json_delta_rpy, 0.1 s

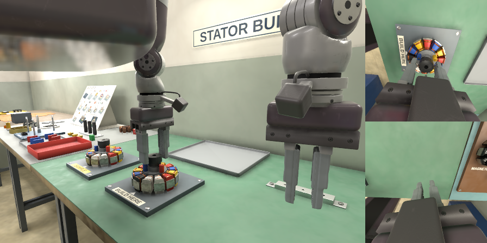R 295 -263 112, 0 1 -100, 48 -88 0, 19. L 229 71 86, -1 0 -100, 99 16 0, 48. Base. Camera 18 -406 259, 52 84 -17, 84 -53 -2

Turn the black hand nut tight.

{"left": {"position": {"x": -0.1, "y": -0.2, "z": 0.5}, "rotation": {"roll": -0.4, "pitch": 0.1, "yaw": 10.9}}}
